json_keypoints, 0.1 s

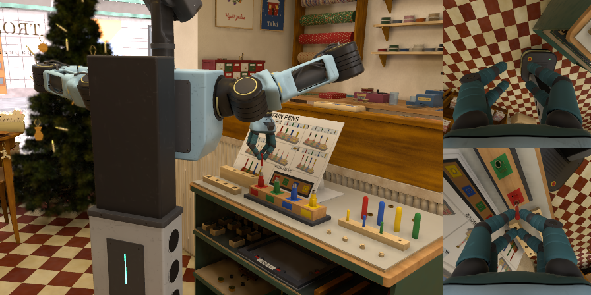R 357 -203 159, -2 3 -100, -55 83 4, 3, tips 19 -9 131, 19 10 131, -19 6 130, -19 -6 130. L 371 281 195, 0 -1 -100, 0 -100 1, 30, tips 18 23 131, 19 -23 131, -19 -23 131, -19 23 131. Base. Camera -896 -510 481, 92 33 -23, 34 -94 1
{"right": {"points": [359.2, -206.7, 279.2, 363.1, -212.3, 158.9, 350.6, -193.3, 159.8], "thumb": [18.6, -8.9, 131.2], "index": [18.6, 10.1, 131.4], "middle": [-18.6, 6.3, 130.1], "ring": [-18.6, -6.3, 130.1]}, "left": {"points": [370.5, 282.0, 314.7, 370.6, 256.1, 194.8, 370.5, 306.3, 194.5], "thumb": [18.1, 23.0, 130.6], "index": [18.6, -23.3, 131.1], "middle": [-18.6, -22.6, 131.3], "ring": [-18.6, 22.8, 131.2]}, "base": [0.0, 0.0, 0.000]}

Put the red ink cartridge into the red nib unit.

{"right": {"points": [361.5, -211.5, 267.6, 361.9, -212.6, 147.2, 351.0, -195.9, 148.6], "thumb": [18.6, -2.9, 129.2], "index": [18.6, 0.0, 127.1], "middle": [-18.6, 0.2, 127.8], "ring": [-18.6, -0.2, 127.8]}, "left": {"points": [370.9, 281.8, 314.7, 370.9, 255.8, 194.9, 370.8, 305.9, 194.5], "thumb": [18.1, 23.8, 130.5], "index": [18.6, -23.3, 131.2], "middle": [-18.6, -22.4, 131.2], "ring": [-18.6, 23.1, 131.2]}, "base": [-0.1, -0.1, 0.000]}
